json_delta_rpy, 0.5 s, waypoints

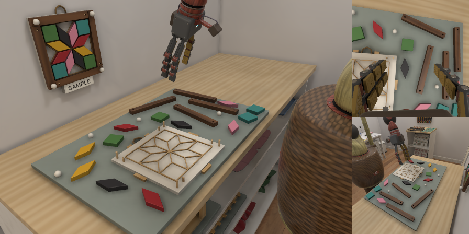R 537 68 237, 39 -11 -91, 17 -97 19, 93. Base. Camera 17 667 477, 59 -66 -46, -76 -65 -4

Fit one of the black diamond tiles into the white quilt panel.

{"arm": {"position": {"x": -1.8, "y": -20.5, "z": -165.3}, "rotation": {"roll": 7.2, "pitch": 23.2, "yaw": 20.7}, "grip": 0.31}, "base": {"forward": -0.1, "left": -0.1, "turn_left": 0.0}}
